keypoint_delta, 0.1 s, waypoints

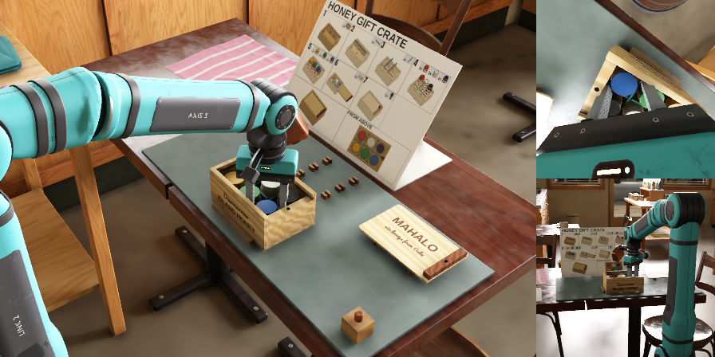R 4 854 977, 0 100 0, -99 0 15, 51. Camera 934, 0 63 78, 100 -1 0

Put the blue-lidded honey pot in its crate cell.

R500497500489500500510500498
